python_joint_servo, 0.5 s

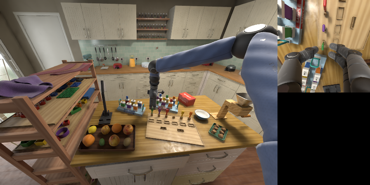R joints 119 30 -126 101 -67 21 -8, 790 -195 127, 0 -1 -100, -97 26 0, 32, tips 0 -28 177, 15 27 178, -15 26 178. Torso joints 700. Base. Head -5 30. Camera 147 -15 641, 86 -8 -50, -9 -100 0
arm.servo_j([2.085, 0.532, -2.193, 1.766, -1.167, 0.359, -0.144])
arm.gripper.move(0.032)
arm.move_thumb(0.000, -0.028, 0.177)
arm.move_index(0.015, 0.027, 0.178)
arm.move_middle(-0.015, 0.026, 0.178)
torso.move(0.700)
base.move(0.000, 0.000, 0.000)
head.move(-0.090, 0.515)

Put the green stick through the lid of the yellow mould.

arm.servo_j([2.068, 0.528, -2.195, 1.744, -1.167, 0.374, -0.157])
arm.gripper.move(0.025)
arm.move_thumb(0.000, -0.024, 0.177)
arm.move_index(0.015, 0.022, 0.178)
arm.move_middle(-0.015, 0.022, 0.178)
head.move(-0.088, 0.515)
